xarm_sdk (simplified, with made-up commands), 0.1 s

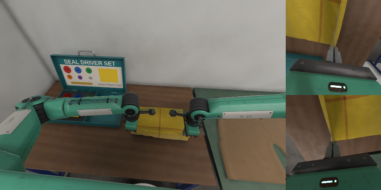R 437 -184 86, 0 1 -100, 100 -2 0, 2. L 438 81 87, 0 -1 -100, -100 1 0, 3. Base. Head 5 47. Camera 135 6 682, 68 6 -74, 9 -100 0
right.set_servo_cartesian([437.3, -183.7, 86.2, -179.9, -0.5, 88.9])
right.set_gripper_position(18)
left.set_servo_cartesian([438.2, 80.6, 86.6, -180.0, -0.7, -90.7])
left.set_gripper_position(22)
base.move(0.0, 0.0, 0.0)
head.move(5.1, 47.1)

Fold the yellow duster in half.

right.set_servo_cartesian([475.8, -186.5, 116.3, -180.0, 0.3, 88.8])
right.set_gripper_position(0)
left.set_servo_cartesian([475.1, 83.4, 115.8, -180.0, -0.1, -90.6])
left.set_gripper_position(33)
base.move(-0.1, 0.1, 0.0)
head.move(5.2, 47.1)
